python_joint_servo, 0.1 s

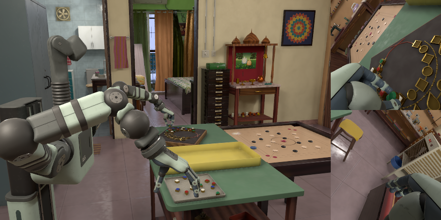R joints 163 61 42 105 70 -12 -51, 479 -361 235, 0 0 -100, 100 0 0, 81, tips 13 -10 103, 18 89 104, 3 90 105, -11 90 102. L joints 147 56 -40 53 -24 -38 -32, 428 710 100, 1 0 -100, -97 -25 -1, 5, tips 13 -27 104, 13 -51 105, 5 -38 52, -9 -36 47. Torso joints 621. Base. Camera 487 -1018 595, -5 97 -23, 100 5 -1
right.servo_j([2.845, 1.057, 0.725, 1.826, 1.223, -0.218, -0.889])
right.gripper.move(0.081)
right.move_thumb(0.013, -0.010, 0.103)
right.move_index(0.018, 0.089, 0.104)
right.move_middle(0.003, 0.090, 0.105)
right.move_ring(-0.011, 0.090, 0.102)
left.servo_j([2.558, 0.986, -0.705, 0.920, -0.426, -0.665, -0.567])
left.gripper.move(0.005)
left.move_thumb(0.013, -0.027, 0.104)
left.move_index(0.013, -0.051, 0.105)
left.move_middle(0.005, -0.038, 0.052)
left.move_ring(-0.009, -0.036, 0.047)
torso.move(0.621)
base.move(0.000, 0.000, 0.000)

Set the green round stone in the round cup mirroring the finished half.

left.servo_j([2.503, 0.992, -0.666, 0.936, -0.421, -0.618, -0.571])
left.gripper.move(0.000)
left.move_thumb(0.014, -0.035, 0.102)
left.move_index(0.014, -0.044, 0.103)
